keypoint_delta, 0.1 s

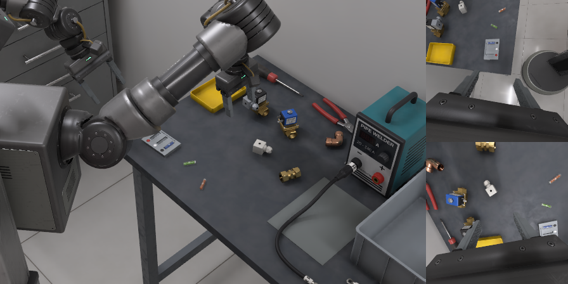R 93 1220 1370, 13 99 -1, -72 9 -69, 70. L -255 1205 1402, 49 85 -19, -74 29 -61, 76. Camera 1360, 1 71 71, 100 -2 0

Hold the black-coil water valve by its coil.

R502502511495498514519499493 L508514496533487493511485515
